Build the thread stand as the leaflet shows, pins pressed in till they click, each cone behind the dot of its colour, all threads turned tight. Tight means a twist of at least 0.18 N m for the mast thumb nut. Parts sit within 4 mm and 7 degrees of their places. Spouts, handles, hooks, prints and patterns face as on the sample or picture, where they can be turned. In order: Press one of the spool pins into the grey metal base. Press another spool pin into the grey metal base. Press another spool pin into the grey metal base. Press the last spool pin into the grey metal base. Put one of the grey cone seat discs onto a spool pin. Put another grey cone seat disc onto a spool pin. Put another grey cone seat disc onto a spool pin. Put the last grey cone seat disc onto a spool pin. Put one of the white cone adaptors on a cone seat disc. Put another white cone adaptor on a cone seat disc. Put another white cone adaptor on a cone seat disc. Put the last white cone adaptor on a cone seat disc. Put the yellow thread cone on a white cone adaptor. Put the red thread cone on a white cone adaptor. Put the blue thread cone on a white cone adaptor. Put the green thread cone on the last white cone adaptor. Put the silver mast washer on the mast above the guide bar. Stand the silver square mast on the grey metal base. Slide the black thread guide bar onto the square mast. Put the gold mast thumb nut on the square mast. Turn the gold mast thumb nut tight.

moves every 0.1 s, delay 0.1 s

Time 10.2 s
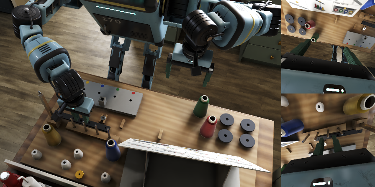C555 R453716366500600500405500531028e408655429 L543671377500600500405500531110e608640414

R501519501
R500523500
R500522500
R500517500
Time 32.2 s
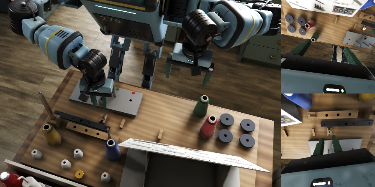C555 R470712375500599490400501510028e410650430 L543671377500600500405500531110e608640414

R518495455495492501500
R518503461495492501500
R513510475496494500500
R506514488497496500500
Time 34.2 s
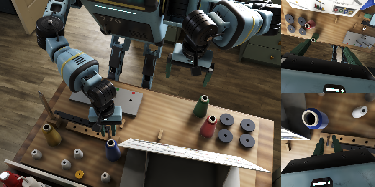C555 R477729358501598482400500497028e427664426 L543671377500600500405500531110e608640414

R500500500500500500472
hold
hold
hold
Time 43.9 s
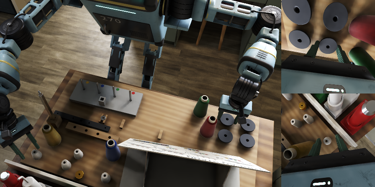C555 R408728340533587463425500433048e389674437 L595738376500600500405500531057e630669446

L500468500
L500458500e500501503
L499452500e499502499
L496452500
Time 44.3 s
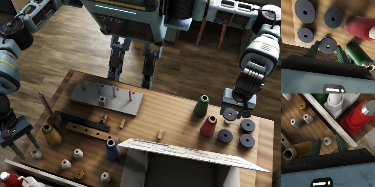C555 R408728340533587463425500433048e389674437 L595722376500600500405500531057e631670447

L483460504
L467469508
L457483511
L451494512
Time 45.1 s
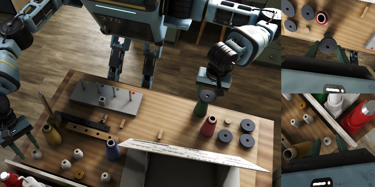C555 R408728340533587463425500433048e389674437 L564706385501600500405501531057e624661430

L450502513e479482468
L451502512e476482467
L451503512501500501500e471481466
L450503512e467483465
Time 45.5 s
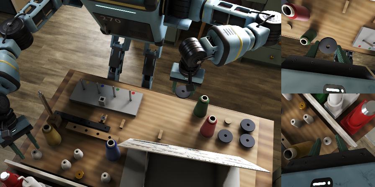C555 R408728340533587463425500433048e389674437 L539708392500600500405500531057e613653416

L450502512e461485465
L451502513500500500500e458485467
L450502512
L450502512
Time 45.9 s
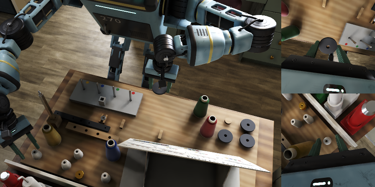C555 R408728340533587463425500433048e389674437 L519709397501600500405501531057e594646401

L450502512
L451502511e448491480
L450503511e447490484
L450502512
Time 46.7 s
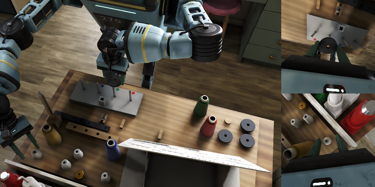C555 R408728340533587463425500433048e389674437 L475711409501600500405501531057e547642389

L470507507e469501502
L483509504e483503501
L493506501
hold
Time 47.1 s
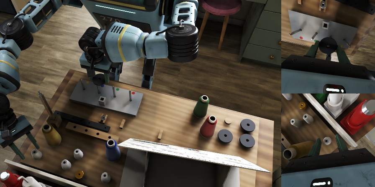C555 R408728340533587463425500433048e389674437 L464714412500600500405500531057e537643390

hold
hold
L497504500
L494509501
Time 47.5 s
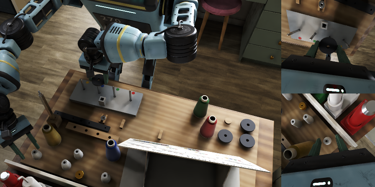C555 R408728340533587463425500433048e389674437 L463715412500600500405500531057e537644390

L494509501
L495508500
L498508500
L500508500
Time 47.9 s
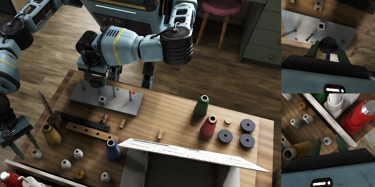C555 R408728340533587463425500433048e389674437 L461719413500600500405500531057e534646390

L500513500
L500519500
L501524500
L501525500e496510499
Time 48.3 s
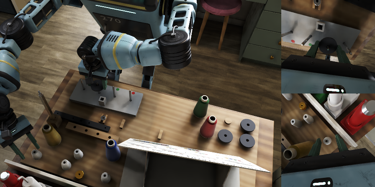C555 R408728340533587463425500433048e389674437 L461727413500600500405500531057e533651389

L501525500
L500522500
L500516500
L501509499
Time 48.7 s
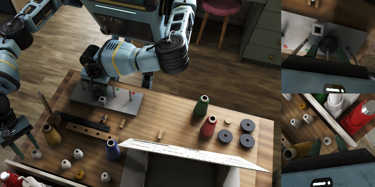C555 R408728340533587463425500433048e389674437 L461736413500600500405500531057e532655389

L501504499
hold
hold
L500500500500500500500
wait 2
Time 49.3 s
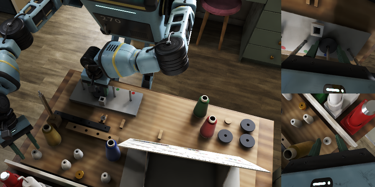C555 R408728340533587463425500433048e389674437 L461737413499600500405499531057e532656389

hold
L500500499500500500510
hold
hold
hold
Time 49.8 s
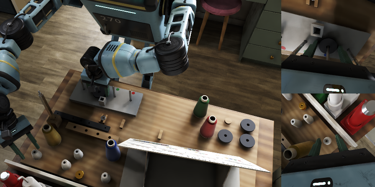C555 R408728340533587463425500433048e389674437 L461737413499600500405499531067e532656389

hold
L500494500
L501485500500500499500
L500470500
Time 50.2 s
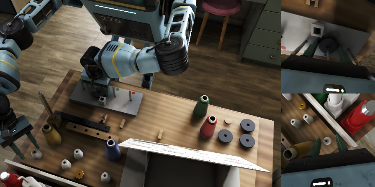C555 R408728340533587463425500433048e389674437 L461735413500600500405500531067e532654389

L500458500
L508454497e515473503
L519457493e526474502
L532470487e538484500
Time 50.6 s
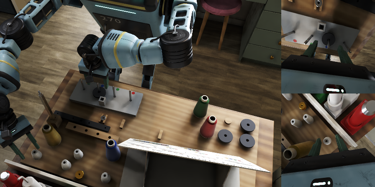C555 R408728340533587463425500433048e389674437 L464717411500600500405500531067e539643390

L543485482501500500505e549495499
L549496480501500500500e554500501
L549499479
L549501479
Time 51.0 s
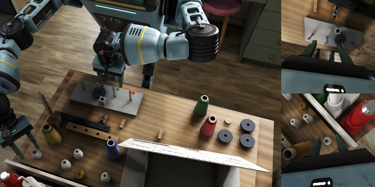C555 R408728339533587463425500433048e389674437 L483711403500600500405500531072e562643390

L549501479500500500500
L549502480e551506515
L549502481
L549501482
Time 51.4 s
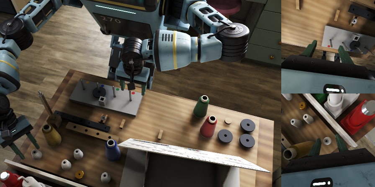C555 R408728340533587463425500433048e389674437 L504711393499600500405499531072e585646396

L550502482
L550502483e542509526
L551502484
L551501485499500500500
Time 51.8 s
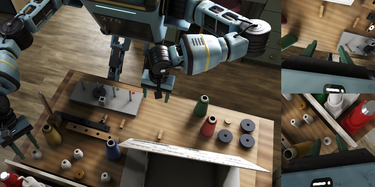C555 R408728339533587463425500433048e389674437 L526712385500600501405500531072e604651407

L551501487
L552501488
L552502489
L552502490
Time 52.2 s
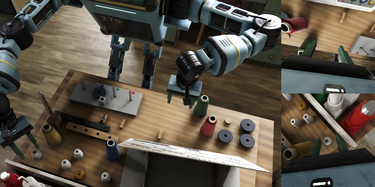C555 R408728340533587463425500433048e389674437 L549712379500600500405499531072e618658421

L552501491
L552501492
L553502494
L552502494
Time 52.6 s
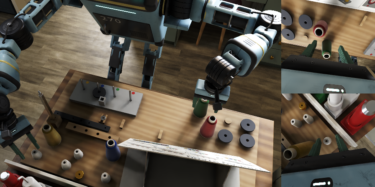C555 R408728340533587463425500433048e389674437 L573713374500600501405499531072e626664434

L553502494
L553502494499500499500
L553503495
Re500500501 L552509495e504509514
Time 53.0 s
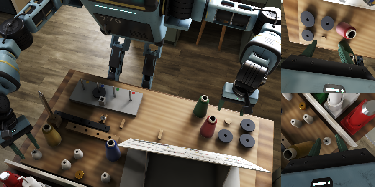C555 R408728340533587463425500433048e389674437 L596713371500600500405500531072e630667443

L549517495
L534528496
L519538498
L507535499
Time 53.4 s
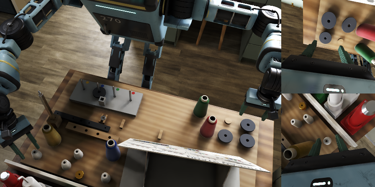C555 R408728340533587463425500433048e389674437 L614723369500600501405500531072e631669446

L501525500
L499513500
hold
hold
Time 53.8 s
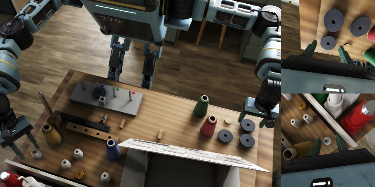C555 R408728340533587463425500433048e389674437 L615732369500600501405500531072e630669445

hold
hold
L500505500
L500510501
L500513501
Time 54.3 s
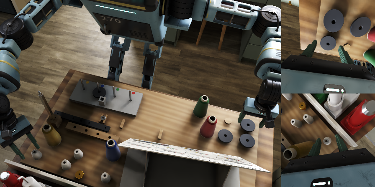C555 R408728340533587463425500433048e389674437 L615734369500600500405500531072e630669445

L500512500
L500509500
L500505500
hold
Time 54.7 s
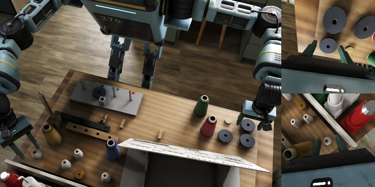C555 R408728340533587463425500433048e389674437 L615738369500600500405500531072e630669445

hold
L500500500500500500460
L500500500500500500460
L500500500500500500460
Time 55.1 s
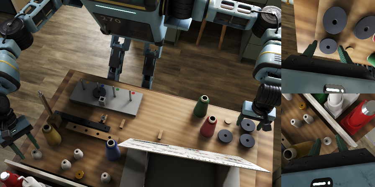C555 R408728340533587463425500433048e389674437 L615739369500600500405500531058e630669445

L500500500500500500490
L500500500500500500490
L500500500500500500490
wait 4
L500491500
L499481500
L496469501
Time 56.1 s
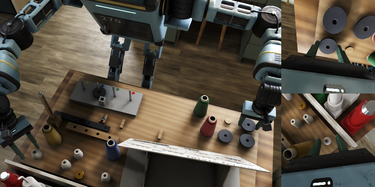C555 R408728339533587463425500433048e389674437 L615736369500600500405500531057e630669445

L491460502e500503505
L482457504
L472460506
L463468509
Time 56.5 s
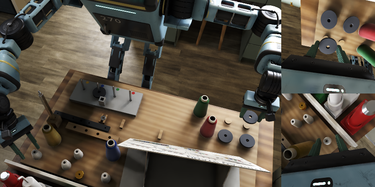C555 R408728340533587463425500433048e389674437 L609719371500600500405500531057e631669446

L457475510
L454483511
L451489512501500501500
L450493513
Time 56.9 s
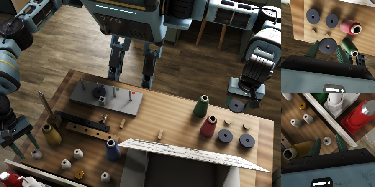C555 R408728340533587463425500433048e389674437 L590709376501600500405501531057e629666442

L449496513
L449500512
L450502512
Re500500500 L450502512e486486473
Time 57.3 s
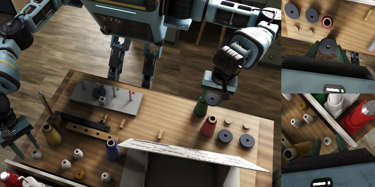C555 R408728340533587463425500433048e389674437 L568708382501600500405501531057e625662432

L450502513e482484470
L450502512e478483468
L450504512501500501500e474484466
L450503512e469484465
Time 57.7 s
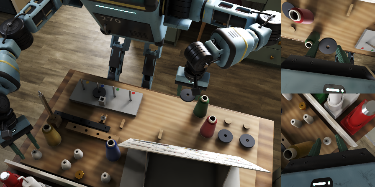C555 R408728340533587463425500433048e389674437 L546709388501600500405501531057e615655418

L451502512e466486466
L450503512500500500500e460486465
L450503512e457487467
L450503512e454488470
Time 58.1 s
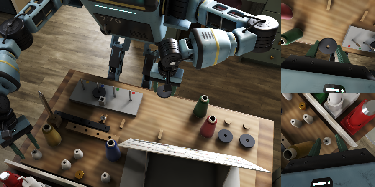C555 R408728340533587463425500433048e389674437 L524710394501600500405501531057e598648403

L451503511e453489474
L454503511
L458504510
L470507507
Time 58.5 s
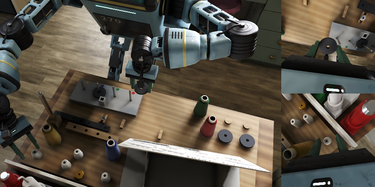C555 R408728340533587463425500433048e389674437 L502712400500600500405500531057e577645393

L483508504
L493506501
L498502500500500500500
hold
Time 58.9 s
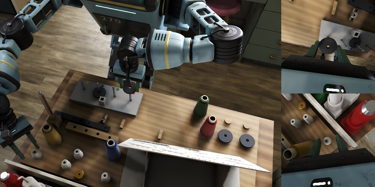C555 R408728340533587463425500433048e389674437 L495715401500600500405500531057e572646391

hold
L501504500
L501509500
L501510500
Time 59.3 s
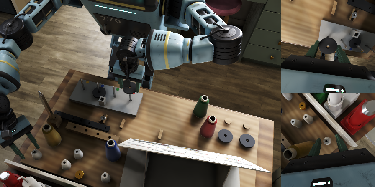C555 R408728340533587463425500433048e389674437 L495716401500600500405500531057e572647391

L500510500
L500512500
L500516500e497506498
L501522500e496509497
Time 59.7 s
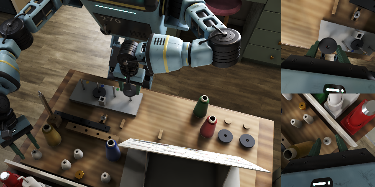C555 R408728340533587463425500433048e389674437 L495721401500600500405500531057e571650390

L501527500e497512497
L501528500
L501525500
L501517500
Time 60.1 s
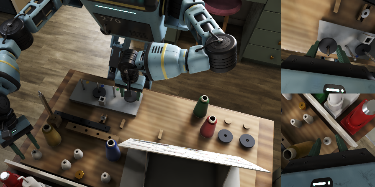C555 R408728340533587463425500433048e389674437 L496733401500600500405500531057e570656389

L501511500
hold
hold
L501501499501500499510
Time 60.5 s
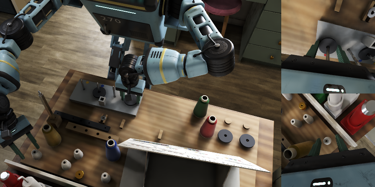C555 R408728340533587463425500433048e389674437 L496737402500600500405500531057e570657389

hold
L501501500500500500500
hold
L501500500
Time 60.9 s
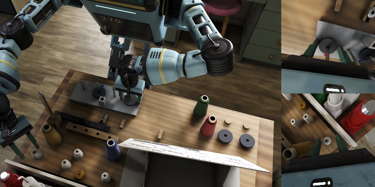C555 R408728340533587463425500433048e389674437 L495737402500600500405500531066e569657389

L501492500
L501482499
L500468499e505481503
L501458500e506476506
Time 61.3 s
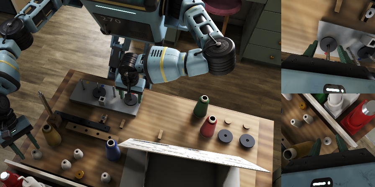C555 R408728339533587463425500433048e389674437 L496731401500600500405500531067e571653390

L507455497e513476509
L517458494e523480512
L530470489
L541483483
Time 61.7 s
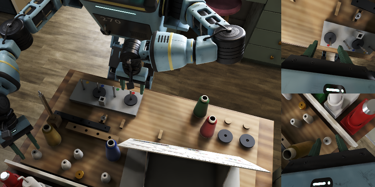C555 R408728339533587463425500433048e389674437 L501712399500600500405500531067e581645395

L546494482
L547497481500500500505
L547499481e541511526
L548499481500500500500e537509528
